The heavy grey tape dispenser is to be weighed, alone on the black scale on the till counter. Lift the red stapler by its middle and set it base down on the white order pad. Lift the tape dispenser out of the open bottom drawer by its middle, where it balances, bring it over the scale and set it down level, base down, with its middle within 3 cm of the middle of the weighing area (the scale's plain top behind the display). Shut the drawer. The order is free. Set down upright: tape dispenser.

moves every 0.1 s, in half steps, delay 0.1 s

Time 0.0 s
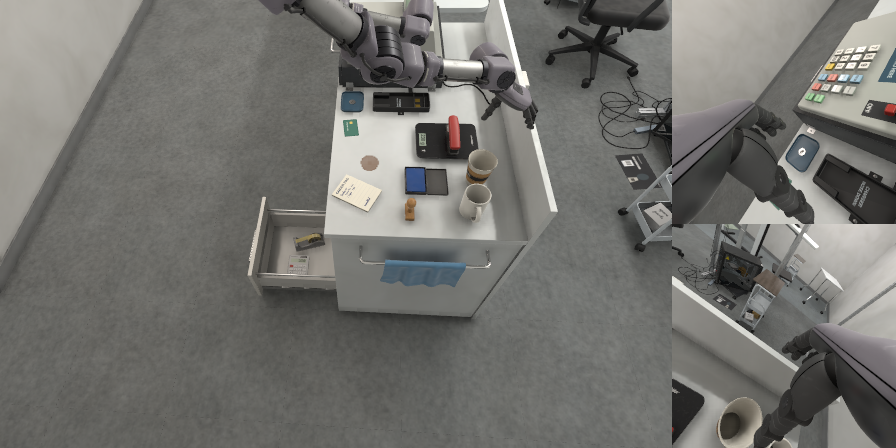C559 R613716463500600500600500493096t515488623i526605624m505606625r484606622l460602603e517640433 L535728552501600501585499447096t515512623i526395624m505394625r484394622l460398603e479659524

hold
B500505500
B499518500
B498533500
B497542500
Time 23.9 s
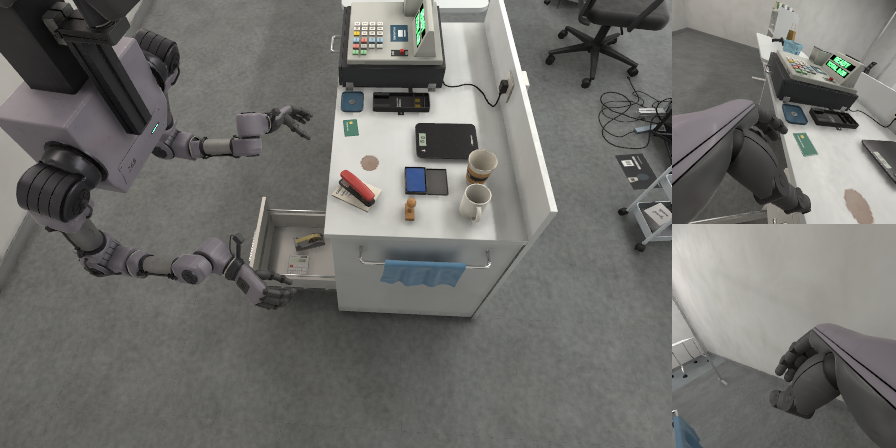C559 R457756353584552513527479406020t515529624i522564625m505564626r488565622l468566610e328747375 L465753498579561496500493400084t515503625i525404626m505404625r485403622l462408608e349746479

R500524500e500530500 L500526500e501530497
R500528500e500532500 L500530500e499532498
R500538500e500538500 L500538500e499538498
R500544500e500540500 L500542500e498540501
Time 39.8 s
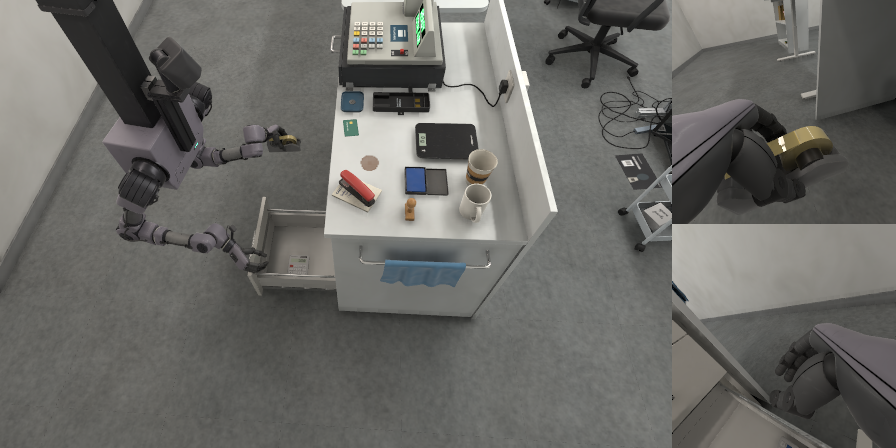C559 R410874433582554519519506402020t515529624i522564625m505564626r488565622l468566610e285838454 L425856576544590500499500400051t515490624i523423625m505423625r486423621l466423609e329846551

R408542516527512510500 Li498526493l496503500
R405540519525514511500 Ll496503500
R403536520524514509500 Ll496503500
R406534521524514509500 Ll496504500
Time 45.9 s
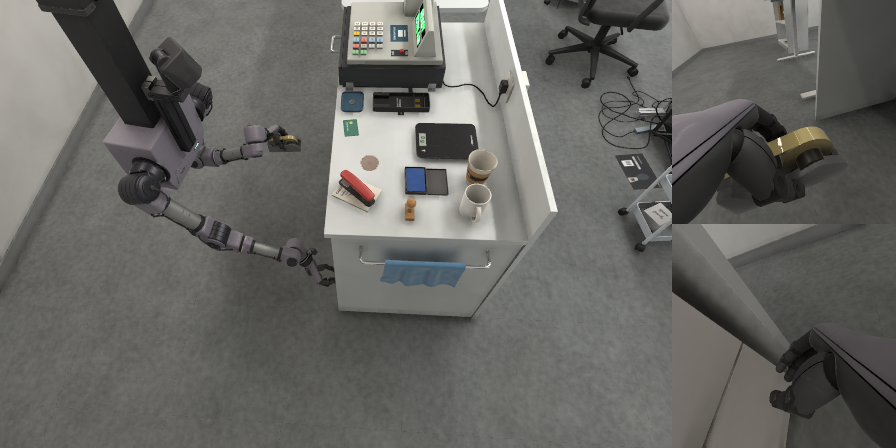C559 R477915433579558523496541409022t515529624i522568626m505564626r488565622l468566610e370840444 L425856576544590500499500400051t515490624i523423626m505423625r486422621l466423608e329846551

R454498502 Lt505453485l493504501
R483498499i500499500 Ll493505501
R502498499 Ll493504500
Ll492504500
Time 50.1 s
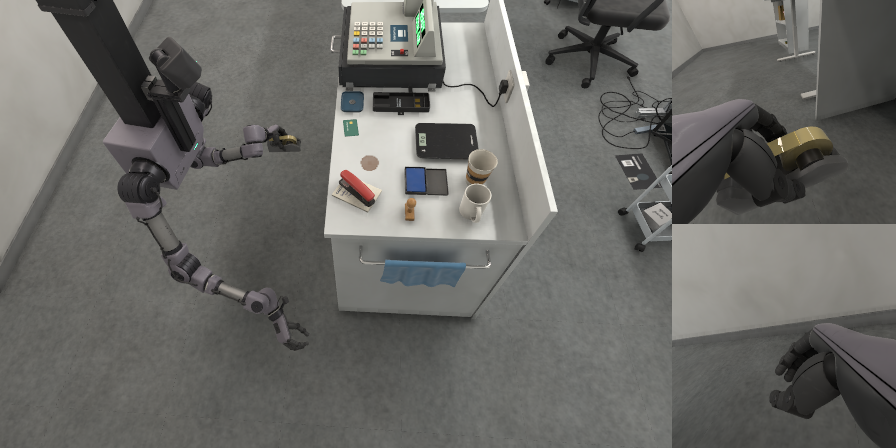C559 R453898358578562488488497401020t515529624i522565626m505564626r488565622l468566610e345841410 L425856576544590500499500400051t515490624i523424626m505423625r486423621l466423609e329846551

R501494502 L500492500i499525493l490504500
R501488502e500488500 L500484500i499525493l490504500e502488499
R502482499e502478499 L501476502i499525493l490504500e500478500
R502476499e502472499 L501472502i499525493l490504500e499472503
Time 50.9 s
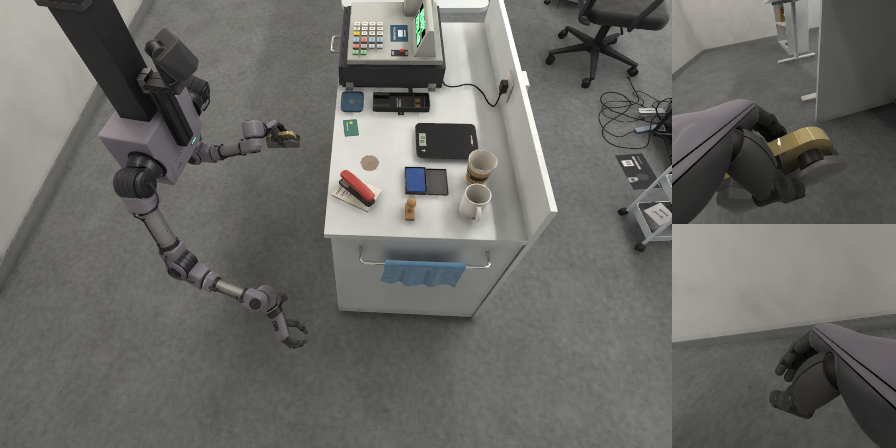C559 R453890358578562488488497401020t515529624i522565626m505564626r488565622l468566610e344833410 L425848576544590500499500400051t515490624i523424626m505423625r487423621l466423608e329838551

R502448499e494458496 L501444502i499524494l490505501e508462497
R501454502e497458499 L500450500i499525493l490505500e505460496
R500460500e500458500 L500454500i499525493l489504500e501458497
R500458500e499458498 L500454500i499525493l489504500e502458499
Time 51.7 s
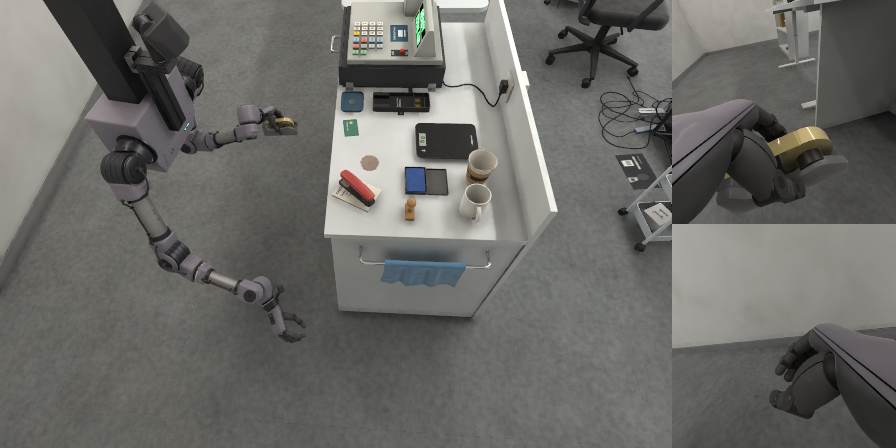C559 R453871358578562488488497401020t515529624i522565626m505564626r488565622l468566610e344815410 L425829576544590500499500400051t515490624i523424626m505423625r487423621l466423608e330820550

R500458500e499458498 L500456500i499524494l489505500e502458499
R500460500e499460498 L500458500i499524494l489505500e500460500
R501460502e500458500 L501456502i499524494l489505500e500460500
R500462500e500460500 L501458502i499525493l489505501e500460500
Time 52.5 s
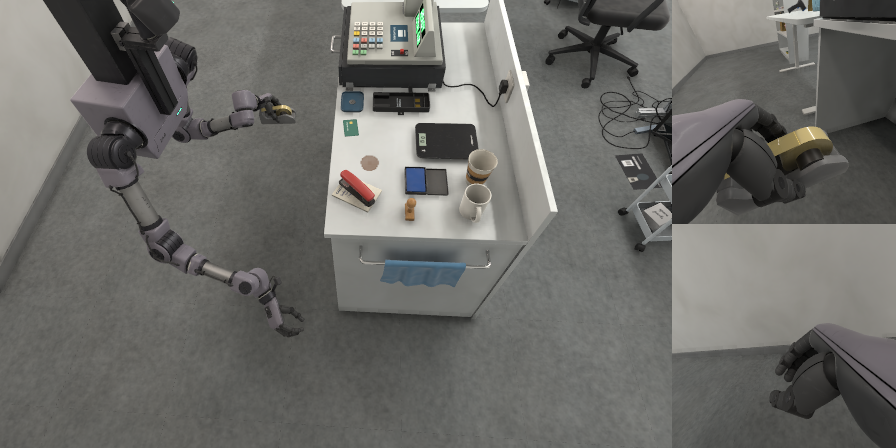C559 R453853358578562488488497401020t515529624i522565626m505564626r488565622l468566610e344797410 L425811576544590500499500400051t515490624i523424625m505423625r487423621l466423608e330802550

R501462502e500460500 L500460500i499524494l489505500e500460500
R501462502e500460500 L501458502i499525493l489505500e500460500
R501462502e500460500 L501458502i499525493l489505500e500460500
R502462499e500460500 L500458500i499524493l490505501e500460500
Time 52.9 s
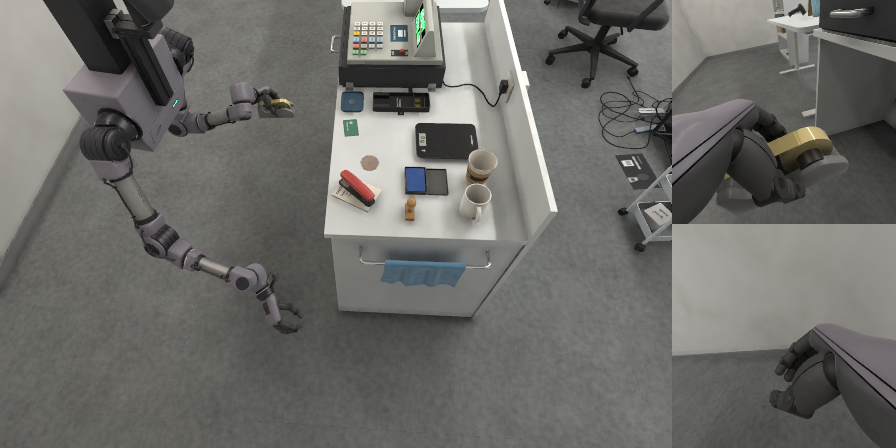C559 R453844358578562488488497401020t515529624i522565626m505564626r488565622l468566610e344788410 L425802576544590500499500400051t515490624i523424626m505423625r487423621l466423608e330793550

R502458499e499458498 L500454500i499524493l490505501e501460497
R500460500e500460500 L500456500i499524494l490505500e502460499
R501458502e497460499 L500454500i499524494l489504500e502460499
R501460502e500460500 L501458502i499524494l489504500e500460500
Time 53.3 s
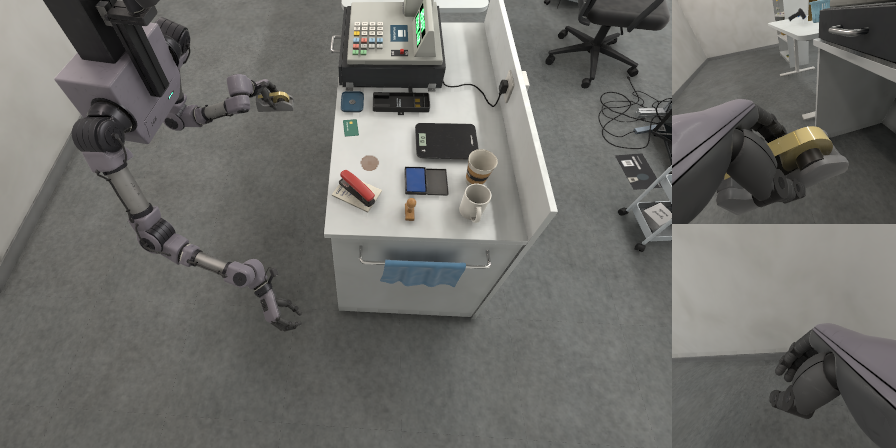C559 R453834358578561488488497401020t515529624i522565626m505564626r488565622l468566610e344779410 L425792576544590500499500400051t515490624i523424625m505423625r487423621l466423608e330784550

R500460500e500458500 L501456502i499525494l490505500e500460500
R502458499e500458500 L500456500i499525494l490505500e500460500
R502458499e500460500 L500456500i499525493l490505500e501460497
R501460502e500460500 L500456500i499525493l490505500e502460499
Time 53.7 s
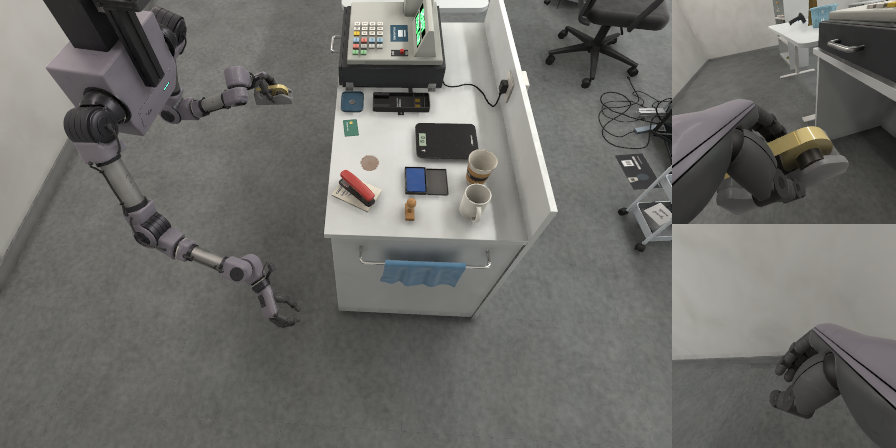C559 R453825358578562488488497401020t515529624i522565626m505564626r488565622l468566610e344770410 L425783576544590500499500400051t515490624i523424626m505423625r487423621l466423608e330775550

R501462502e500460500 L500456500i499525493l490505501e500460500
R501460502e500460500 L501456502i499525493l490505501e500460500
R502458499e499458498 L501456502i499525493l490505500e500460500
R500460500e499458498 L500456500i499525493l489504500e500460500
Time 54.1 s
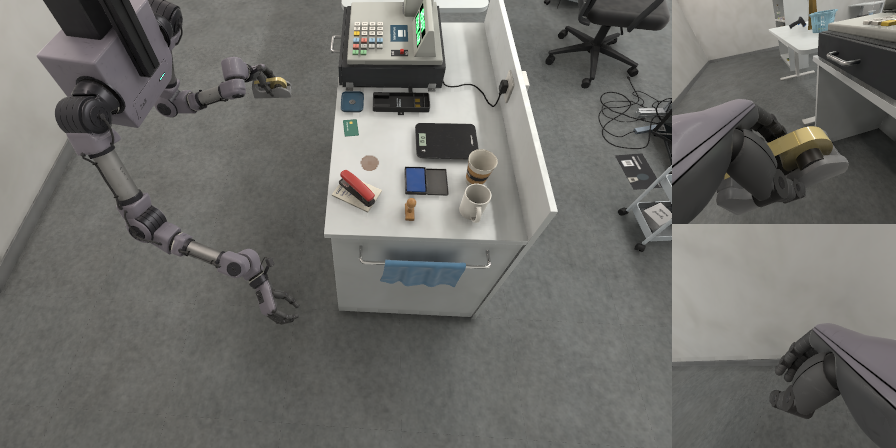C559 R453816358578562488488497401020t515529624i522565626m505564626r488565622l468566610e344761410 L425774576544590500499500400051t515490624i523424625m505423625r487423621l466423608e330766550

R500460500e500458500 L500456500i499524493l489504500e499460498
R501460502e500458500 L500456500i499524493l490505500e500460500
R503460501e500460500 L500456500i499524493l490505500e500460500
R503460501e502458499 L501458502i499524494l490505500e500458500
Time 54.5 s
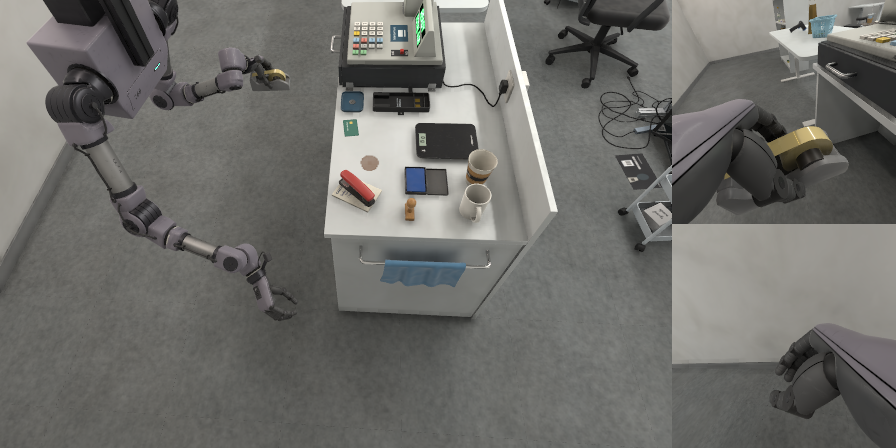C559 R453807358578562488488497401020t515529624i522565626m505564626r488565622l468566610e344752410 L425765576544590500499500400051t515490624i523424625m505423625r487423621l466423608e330757550

R500468500e503460501 L500464500i499524494l490505500e496458501
R500474500e504462501 L498470501i499524494l490505500e494460502
R501480502e503472501 L498476501i499524494l490505501e496472501
R501484502e500486500 L501482502i499525493l490505501e501486502
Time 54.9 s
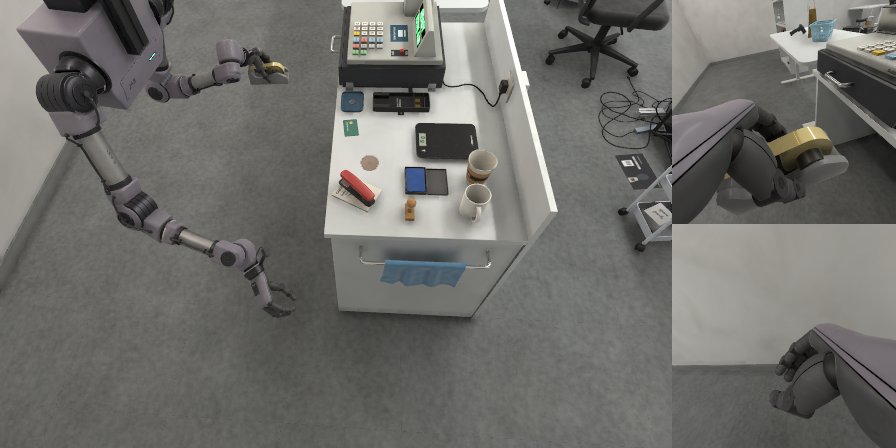C559 R453800358578562488488497401020t515529624i522565626m505564626r488565622l468566610e345743410 L425758576544590500499500400051t515490624i523424625m505423625r487423621l466423608e329748550

Re499494498 Li499525493l490505500e502494499
Li499524493m501515495l490504500
Li499524494l490504500
Li499524494l490505500
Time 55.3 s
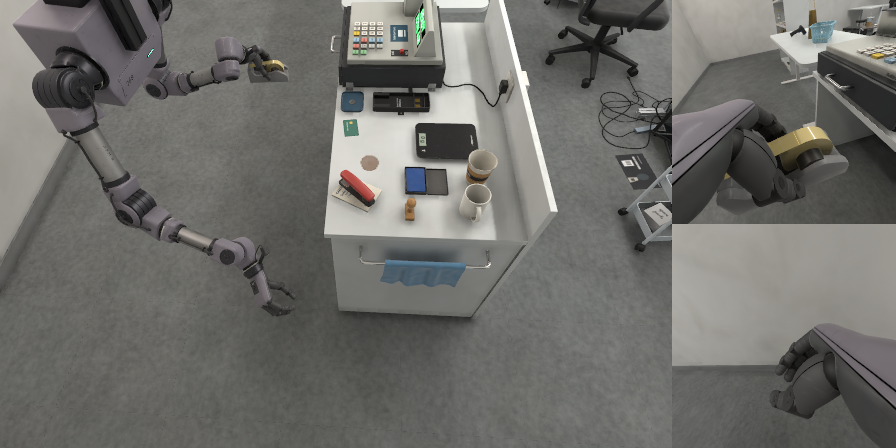C559 R453798358578562488488497401020t515529624i522565626m505564626r488565622l468566610e345741410 L425756576544590500499500400051t515490624i523424625m505423625r487423621l466423608e329746551

L500494500i499524494l490505500
Li499524494l490505500
Li499524494l490505500 B503500499
Li499524494l490505501 B511500498
Li499524494l490505501 B521500497
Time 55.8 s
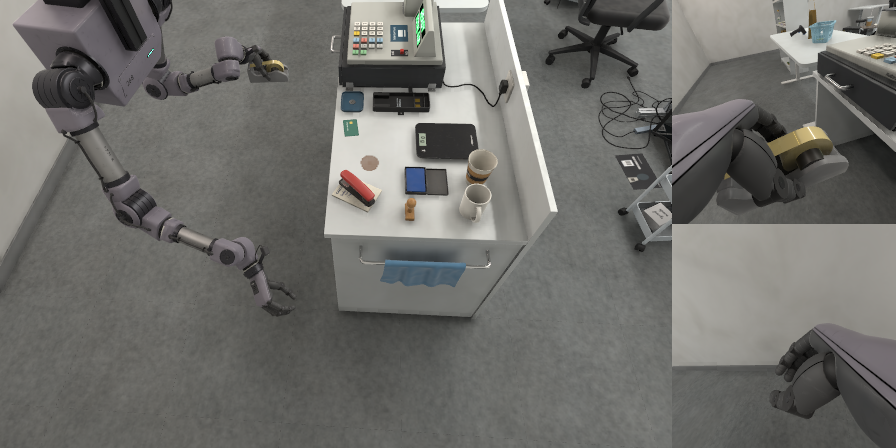C559 R453798358578562488488497401020t515529624i522565626m505564626r488565622l468566610e345741410 L425756576544590500499500400051t515490624i523424625m505423625r487423621l466423608e329746551

Li499524494l490505500 B532500496
Li499524494l490504500 B541501494
Li499524494l490504500 B550501493
Li499524494l490504500 B556501492
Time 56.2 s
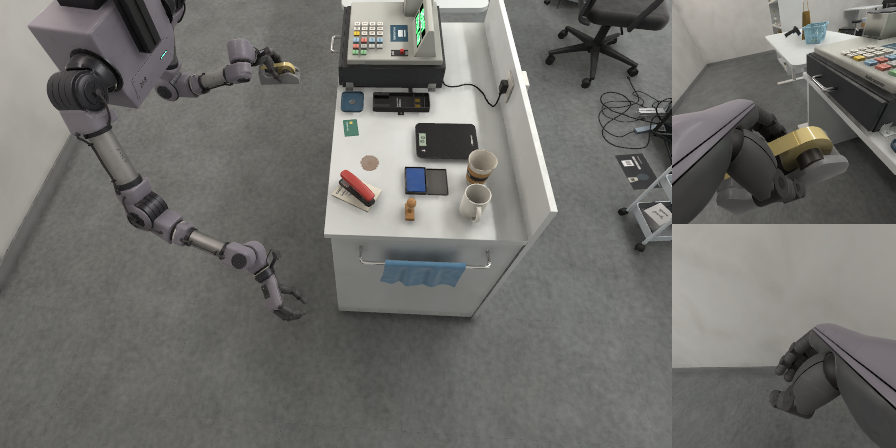C559 R461798355578562488487497401020t515529624i522565626m505564626r488565622l468566610e356741407 L436756572544590499498500400051t515490624i523424625m505423625r487423621l466423608e342746548

Li499524494l490504500 B560500492
Li499524493m501515495l490505500 B565500491
R504498499 Li499524493m501515495l490505500 B567500490
Li499524494l490505501 B566501490
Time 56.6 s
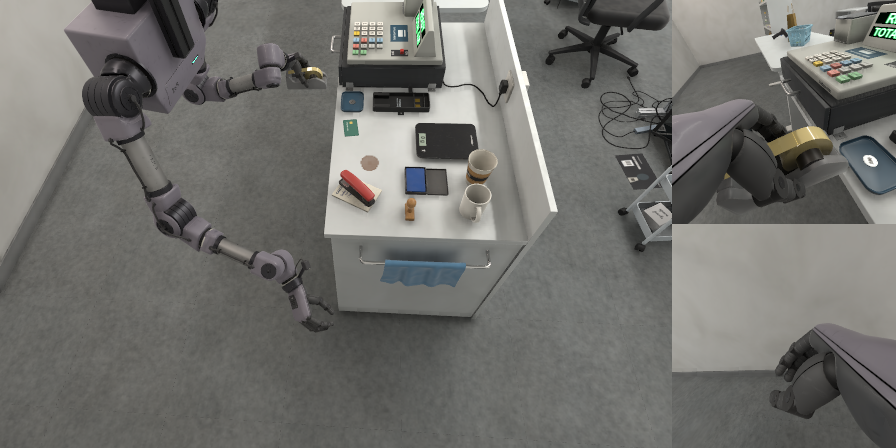C559 R485798344577562485484497401020t515529624i522565626m505564626r488565622l468566610e379741400 L466756562544590498495500400051t515490624i523424625m505423625r487423621l466423608e369746541

Li499524494l490505501 B564501491
Li499524494m501515496l490505500 B559501492
Li499524494m501515496l490504500 B554500493
Li499524494m501515496l490504500 B546500493
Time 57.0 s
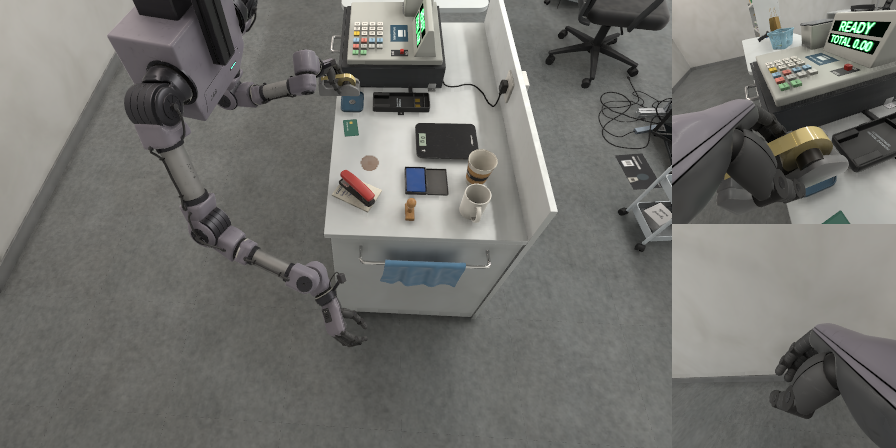C559 R509798333577561483481497402020t515529624i522565626m505564626r488565622l468566610e404741392 L496756552544590497492500400051t515490624i523424625m505423625r487423621l466423608e398746533

Li499524494m501515495l490504500 B538500494
Li499524494m501515495l490504500 B530501496
Li499524493m501515495l490504500 B519501498
Li499524493m501515495l490505500
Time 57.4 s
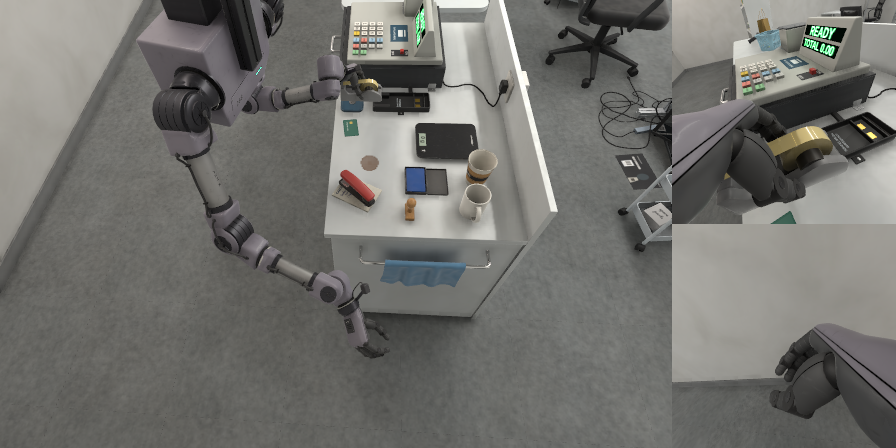C559 R523798325577561482480497402020t515529624i522565626m505564626r488565622l468566610e419741387 L514756544544590496491500400051t515490624i523424625m505423625r487423621l466423608e416746528

Li499524493m501515495l490505500
Li499524494m501515495l490505501
Li499524494m501515495l490505501
Li499524494m501515495l490505500
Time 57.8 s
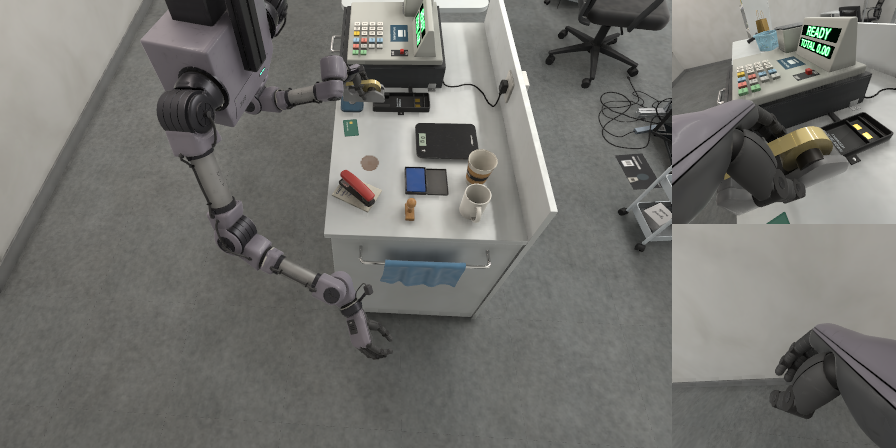C559 R524798325577562482479497402020t515529624i522565626m505564626r488565622l468566610e421741386 L515756544544590496491500400051t515490624i523424625m505423625r487423621l466423608e417746527

Li499524494m501515495l490504500
Li499524494m501515495l490504500
Li499524494m501515495l490504500
Li499524494m501515495l490504500
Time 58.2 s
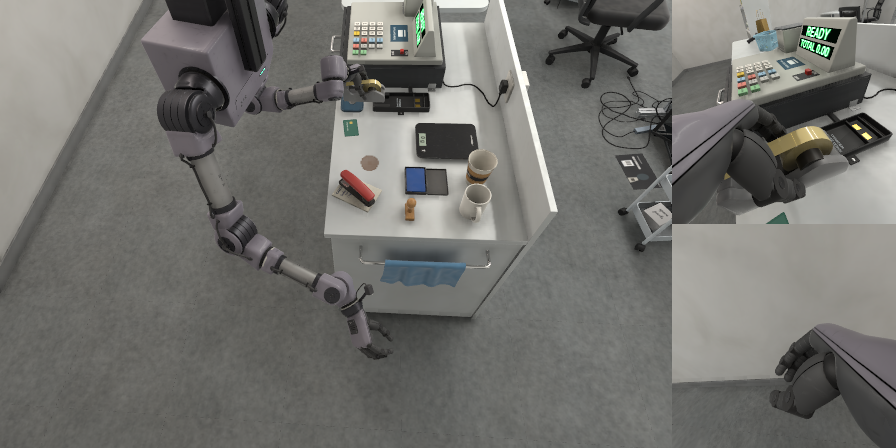C559 R524798325577562482479497402020t515529624i522565626m505564626r488565622l468566610e421741386 L515756544544590496491500400051t515490624i523424625m505423625r487423621l466423608e418746527

Li499524494m501515495l490505500
Li499524494m501515496l490505500
L515498493i499524494m501515496r500505500l490505501
L534498482i499524494m501515495l490505501
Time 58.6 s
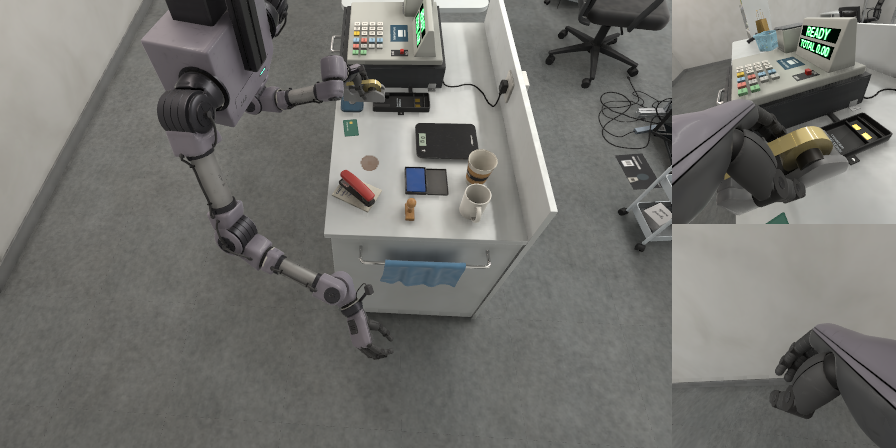C559 R524798325577562482479497402020t515529624i522565626m505564626r488565622l468566610e421741386 L516756544544590496491500400051t515490624i523424625m505423625r487423621l466423608e418746527

L556498471t504453485i499524494m501515495l490505500
L574498463i499525494m501515495r500506499l490504500
L583500458i499524494m501515495r500506499l490504500
L589500456500498500500i499525493m501515495r500506499l490504500
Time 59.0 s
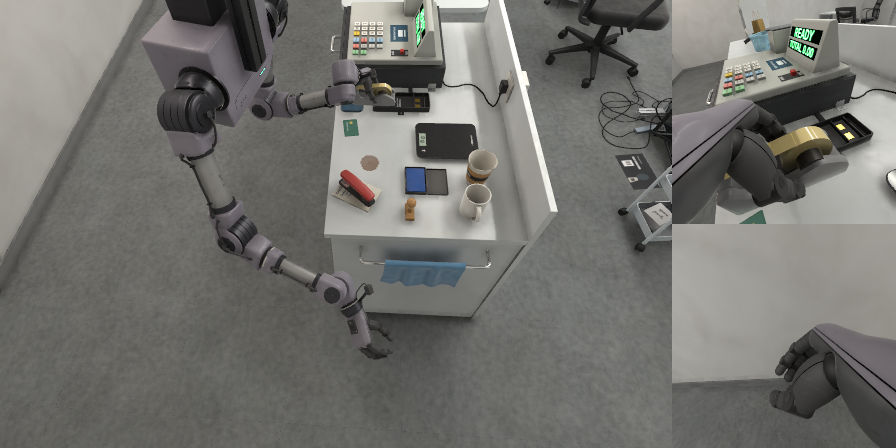C559 R524798325577562482479497402020t515529624i522565626m505564626r488565622l468566610e421741386 L527757538544590496491500400051t515490624i523424625m505423625r487423622l466423608e430749521

L588500454i499525493m501515495r500506499l490504500
L588500454i499525493m501515495r500506499l490505500
L588500454i499524494m501515495r500506499l490505500
L587500456i499524494m501515495r500506499l490505501
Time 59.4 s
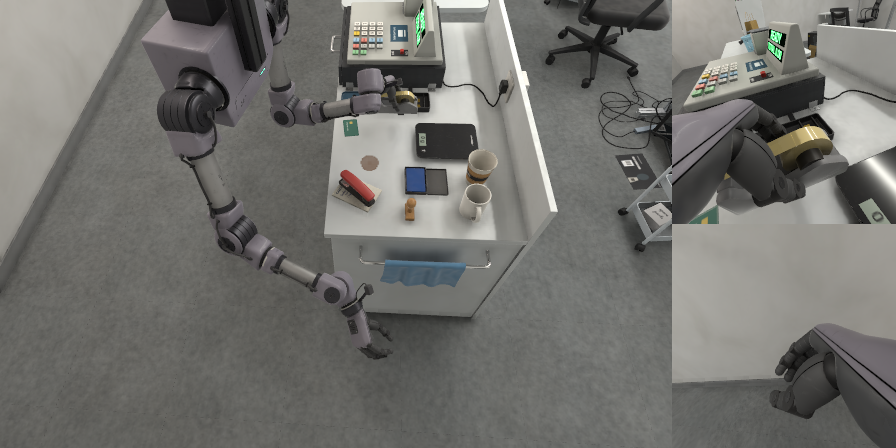C559 R524798325577561482479497402020t515529624i522565626m505564626r488565622l468566610e421741386 L544757529544590497492500400051t515490624i523424625m505423625r487423622l466423608e450749513

L587500456i499524494m501515496r500506499l490505501
L590500455500500500500i499524494m501515496r500506499l490505500
L588498454500498500500i499524494m501515496r500506499l490504500
L586498455i499524494m501515495r500506499l490504500
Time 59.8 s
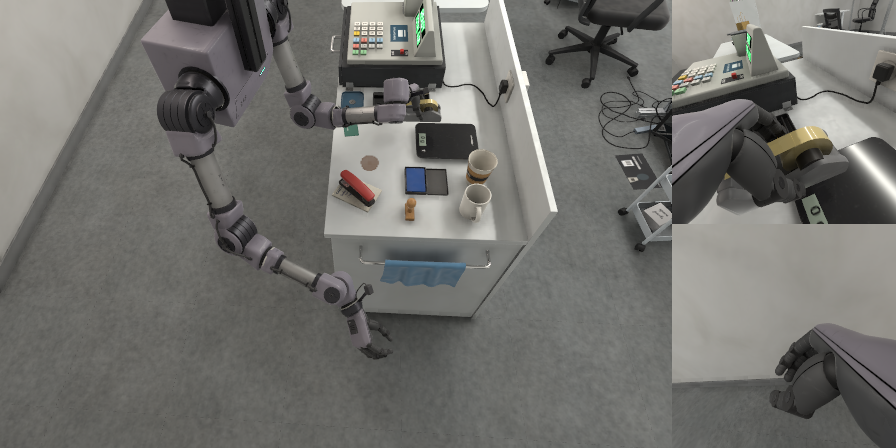C559 R524798325577562482479497402020t515529624i522565626m505564626r488565622l468566610e421741386 L566759518543590497492501400051t515490624i523424625m505423625r487423622l466423608e468744506

L586506455i499524494m501515495r500506499l490504500
L585512457i499524494m501515495r500506499l490504500
L569530467t503453485i499524494m501515495r500506499l490504500
L547548478i499524494m501515495r500506499l490505500
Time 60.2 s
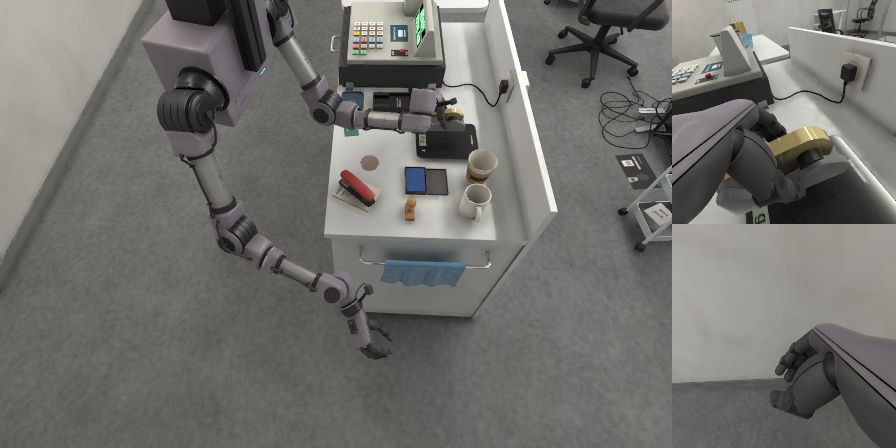C559 R524798325577562482479496402020t515529624i522565626m505564626r488565622l468566610e421741386 L582760509543590498493501400051t515490624i523424625m505423625r487423622l466423608e485736501

L525552487i499524494m501515495r500506499l490505500
L512538492i499524494m501515495r500506499l490505501
L505526496i499524494m501515496r500506499l491505501
L502520499i499524494m501515496r500506499l490505500
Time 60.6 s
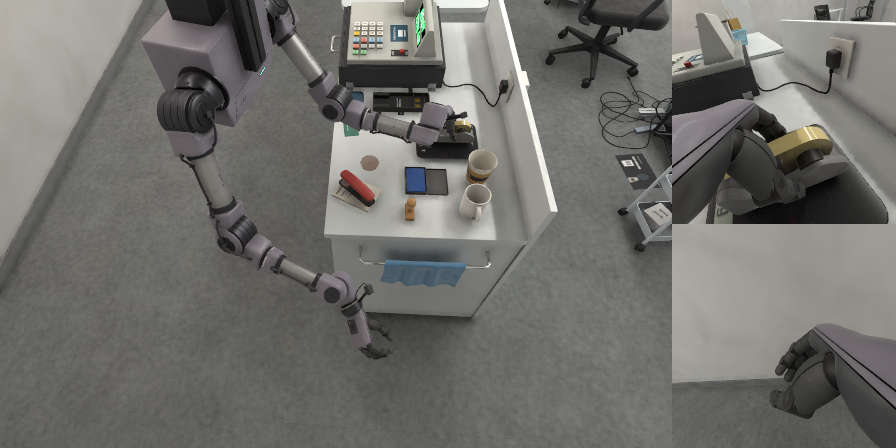C559 R524798325577562482479497402020t515529624i522565626m505564626r488565622l468566610e421741386 L592770505543590497493501400051t515490624i523424625m505423625r487423622l466423608e491732500

L501512502i499524494m501515495r500506499l490504500
Li499524494m501515495r500506499l490504500
L500500500i499524494m501515495r500506499l490505500
Li499524494m501515495r500506499l490505500
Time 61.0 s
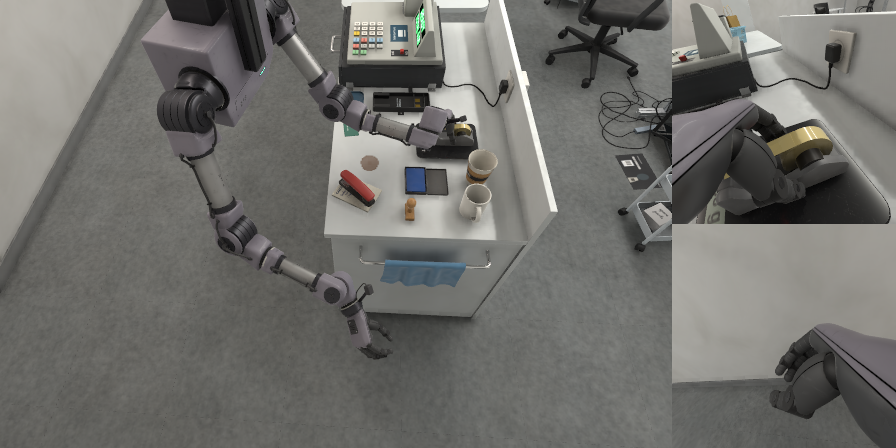C559 R524798325577562482479497402020t515529624i522565626m505564626r488565622l468566610e421741386 L592774504544590497493500400051t515490624i523424625m505423625r487423622l466423608e491732500

L500496500i499524494m501515496r500506499l490505500
Li499524494m501515496r500506499l490505500
Li499524494m501515495r500506499l491505501
Li499524494m501515495r500506499l491505501
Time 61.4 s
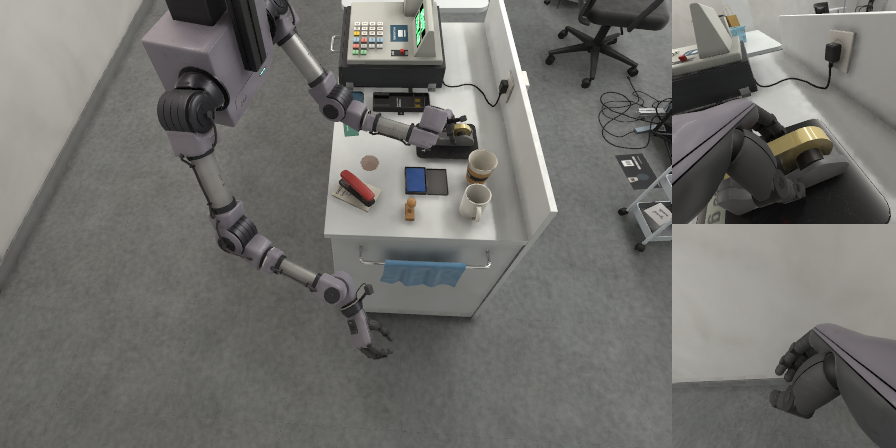C559 R524798325577562482479497402020t515529624i522565626m505564626r488565622l468566610e421741386 L592774504544590497493500400051t515490624i523424625m505423625r487423622l466423608e491732500

Lt504454487i499524494m501514496r500505499l492504501
L500500500t501477497i500511498m501507498r500503500l497502500
Lt500501500i500500501m500500501r500500501l500500499
Li500499500m500499500r500499500l500499499
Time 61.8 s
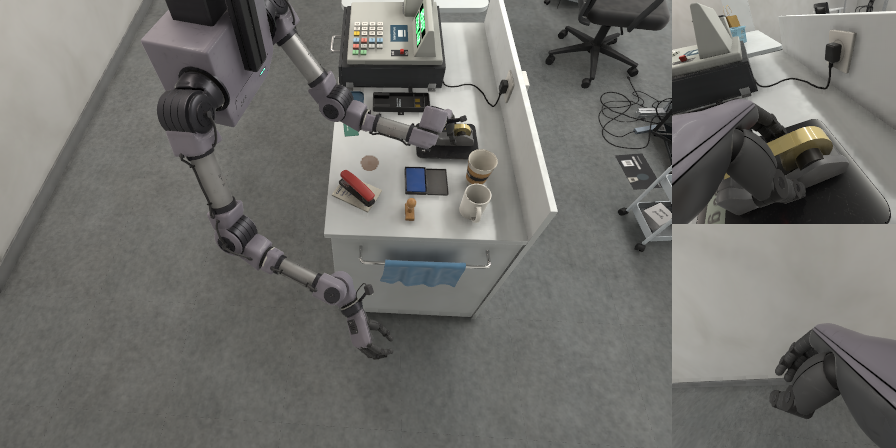C559 R524798325577562482479497402020t515529624i522565626m505564626r488565622l468566610e421741386 L592774504544590497493500400052t515490624i523423625m505423625r487423622l466423609e491732500

L502500499
Lt500499500i500499500m500499500r500499499l500498500
Lt500500499i500499500m500499500r500498500
L500500500t500504500i500495500m500495500r500495500l499495500
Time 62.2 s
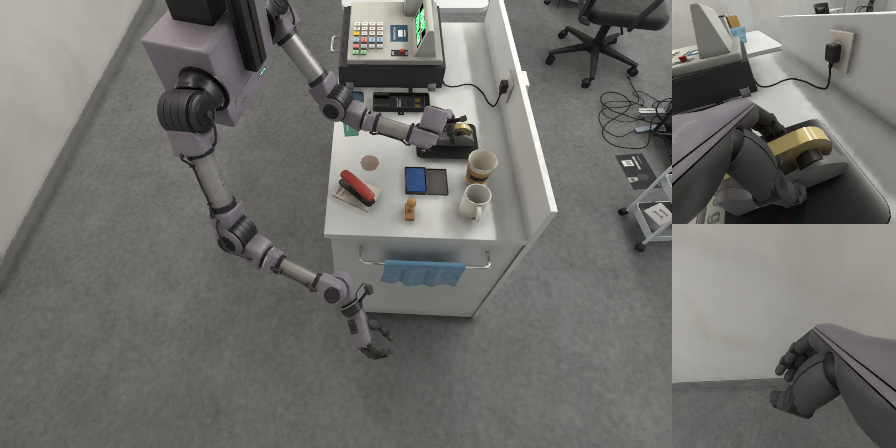C559 R524798325577562482479497402020t515529624i522565626m505564626r488565622l468566610e421741386 L592774504544590497493500400056t515493624i523421626m505421625r486421622l465422608e491732500

Lt500505500i501492500m500492500r499492500l498492501
Lt500505500i501490500m500490500r499490500l498490501
Lt500504500i501490500m500489500r499489500
Lt500503500
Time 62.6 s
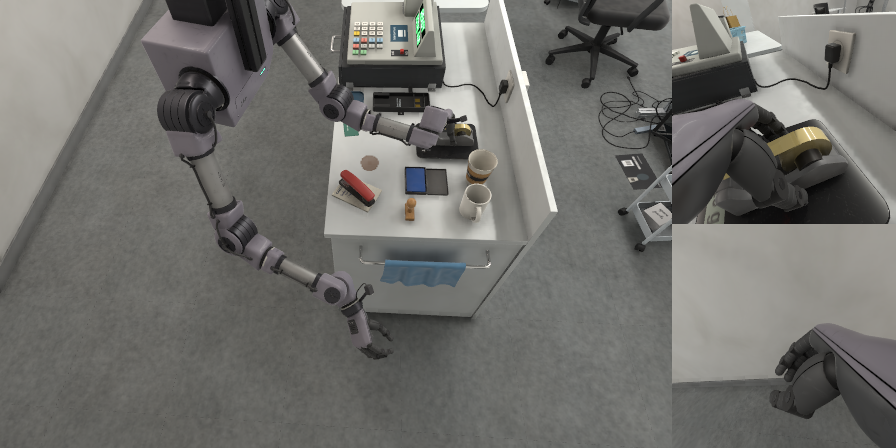C559 R524798325577561482479497402020t515529624i522565626m505564626r488565622l468566610e421741386 L593774504544590497493500400067t515497624i524415626m505415625r486415622l464414609e491732500

Lm500497500r500497500l499497499
hold
hold
L500490500i500499500m500499500
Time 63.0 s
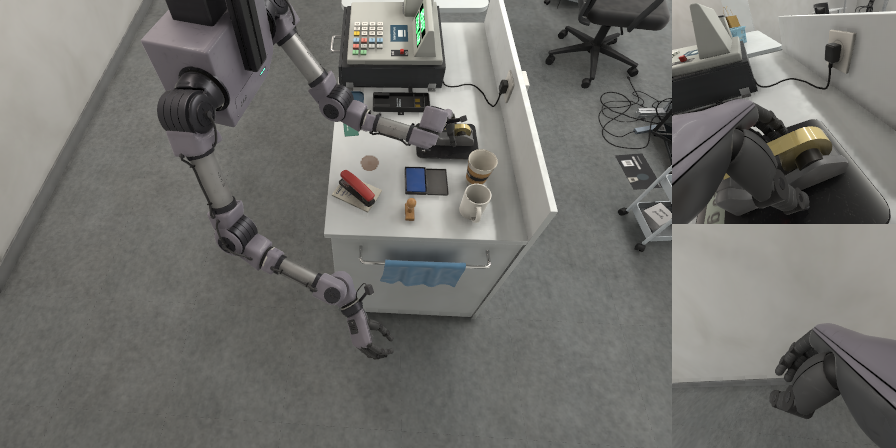C559 R524798325577561482479497402020t515529624i522565626m505564626r488565622l468566610e421741386 L592774504544590497493500400079t515500624i525407626m505407625r485406622l462407608e491732500

L500474500m500499500
L500452500t500502500i500498500m500498500r500498500l500499499
L500432500t500500501i500500499m500500499r500499500l500499500
L493420498t500503500i500497500m500497500r500497500l499497499
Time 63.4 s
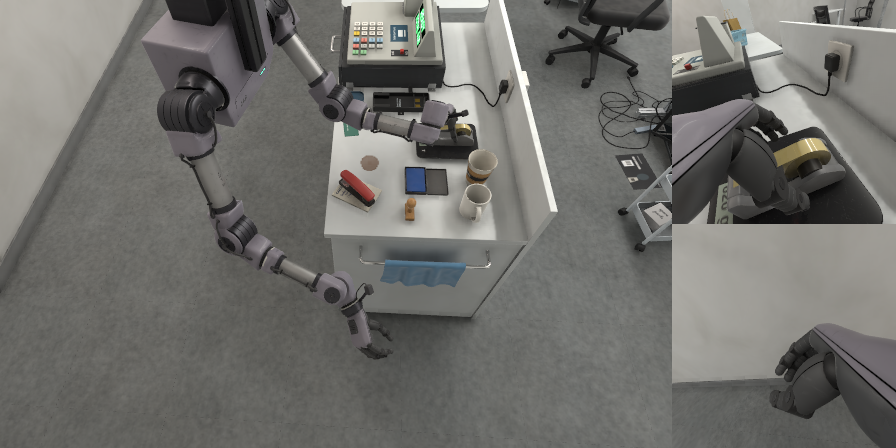C559 R524798325577562482479497402020t515529624i522565626m505564626r488565622l468566610e421741386 L592766504544590497493500400081t515501624i525405626m505405625r485405622l462408608e491731500

L484416497t501500500i500499500m500499500r500499500l500498499
L469424496t500503500i500497500m500496500r500497500l499497499
L456436494t500501500i500500499m500499500r500499500l500499500
L451450493t500503500i500497500m500497500r500497500l499496498
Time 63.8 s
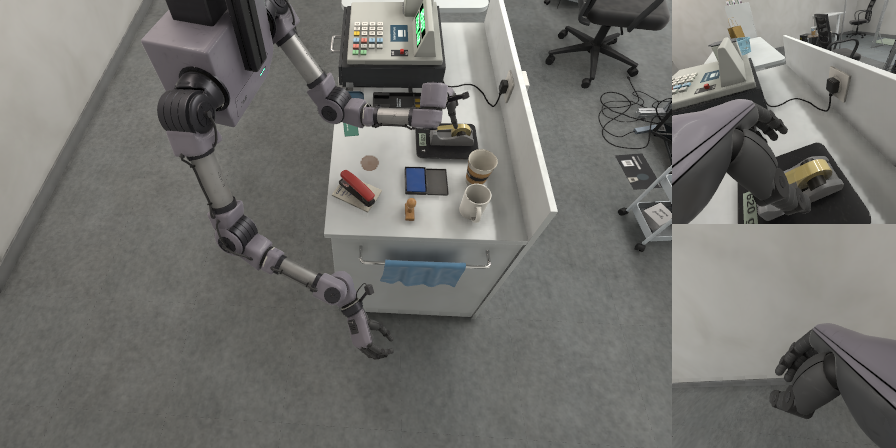C559 R525798325577561482479497402020t515529624i522565626m505564626r488565622l468566610e421741386 L589751504544590497493500400084t515503624i525404626m505403625r485403622l462407607e490731497

L462464494
L477478495
L491492499
hold
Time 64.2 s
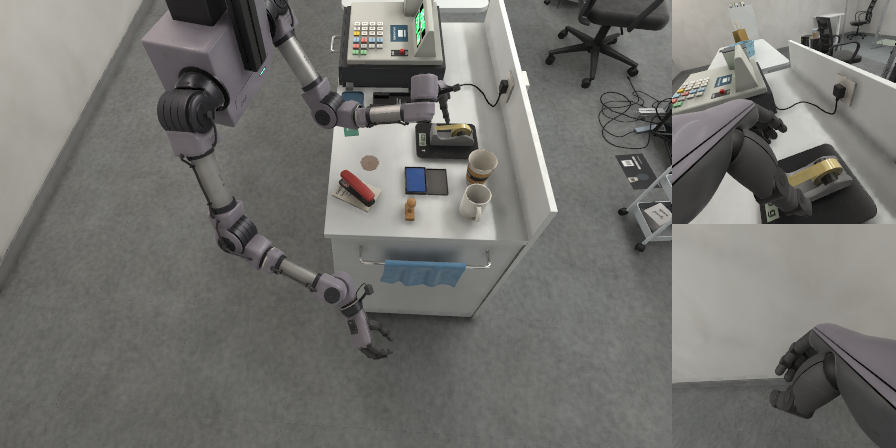C559 R524798325577562482479497402020t515529624i522565626m505564626r488565622l468566610e421741386 L580742502544590497493500400090t515506624i525401626m505401625r485401622l461403606e485732494

Ll500501501
hold
Ll500500501
hold
hold
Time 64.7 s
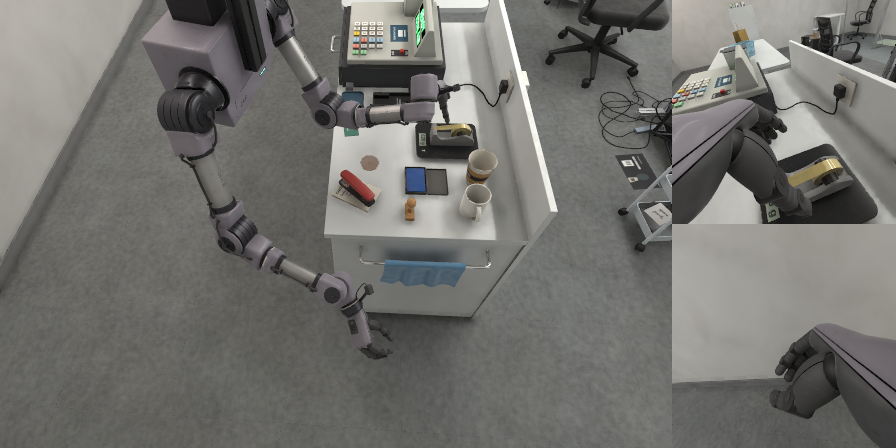C559 R524798325577561482479497402020t515529624i522565626m505564626r488565622l468566610e421741386 L580742502544590497493500400090t515506624i525401626m505401625r485401622l461403606e485733494

hold
hold
hold
hold
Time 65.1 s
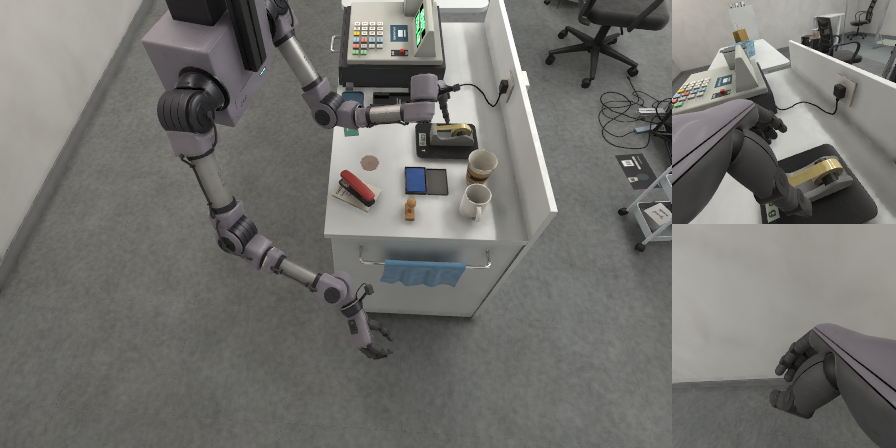C559 R524798325577562482479497402020t515529624i522565626m505564626r488565622l468566610e421741386 L580742502544590497493500400090t515506624i525401626m505401625r485401622l462404606e485733494

hold
hold
hold
hold
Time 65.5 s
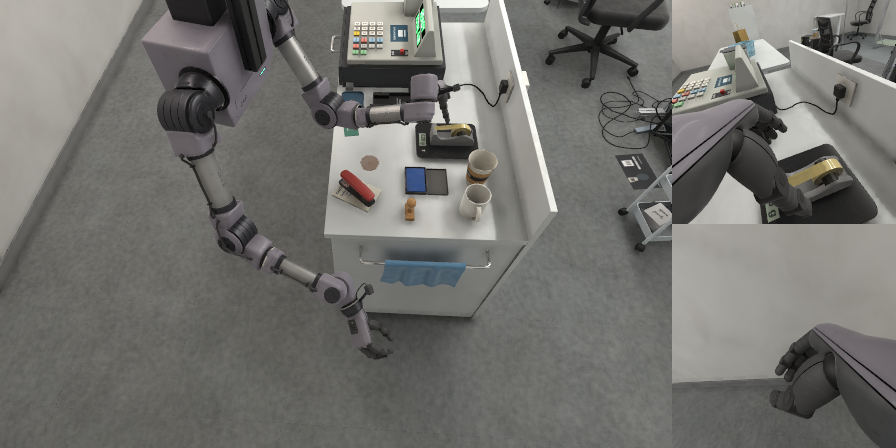C559 R524798325577561482479497402020t515529624i522565626m505564626r488565622l468566610e421741386 L580742502544590497493500400090t515506624i525401626m505401625r485401622l462404606e485733494

done
